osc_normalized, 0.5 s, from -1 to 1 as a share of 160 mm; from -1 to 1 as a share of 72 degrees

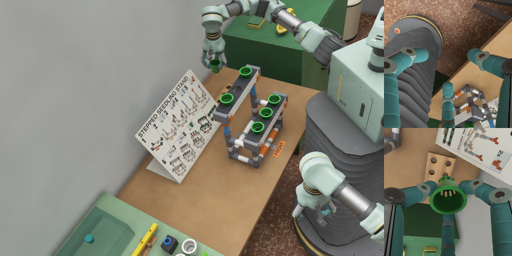R 403 -504 305, 8 -7 -99, 40 -91 10, 37, tips 0 -26 147, 22 13 146, -24 14 146. L 415 237 271, -1 -6 -100, 98 20 -2, 62, tips 0 39 146, 34 -19 146, -34 -20 146. Base. Camera 747 670 1329, -9 -65 -75, -91 36 -20

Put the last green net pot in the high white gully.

[-0.038, 0.649, 0.316, 0.003, 0.002, 0.089, 0.69, 0.000, 0.000, 0.000, 0.000, 0.000, 0.000, 0.000, 0.000, 0.000, 0.001, 0.002, -0.001, 0.000, 0.000, 0.000, 0.14, 0.000, 0.000, 0.000, 0.000, 0.000, 0.000, 0.000, 0.000, 0.000, 0.000, 0.000, 0.000]
